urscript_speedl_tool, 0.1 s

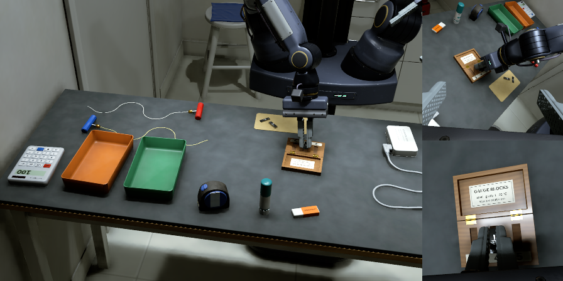R 248 880 1123, 5 93 -37, -95 16 26, 8. L 480 611 1187, -80 57 -20, -47 -38 80, 110. Camera 914, 0 61 79, 100 0 0

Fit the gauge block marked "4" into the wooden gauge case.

speedl(in_tool([-0.004, 0.001, 0.002, 0.00, 0.00, 0.00]), a=5) # right
rq_move(255) # right
speedl(in_tool([0.000, 0.000, 0.000, 0.00, 0.00, 0.00]), a=5) # left
rq_move(0) # left
